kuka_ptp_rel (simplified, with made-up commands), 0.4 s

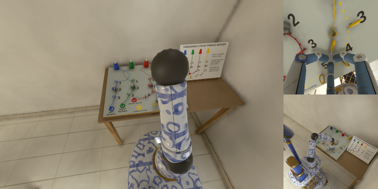R joints -24 25 -38 115 20 42 126, 473 -69 810, 5 -4 -100, -88 -47 -3, 13, tips 0 -14 132, 13 7 132, -13 7 133. Torso joints 408. Base. Head -6 51. Camera 15 142 1426, 62 -7 -78, -11 -99 0

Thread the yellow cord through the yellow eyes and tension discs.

PTP_REL {A1 -2.21, A2 0.66, A3 -2.50, A4 0.48, A5 1.82, A6 -0.38, A7 9.12}
GRIP(12.6)
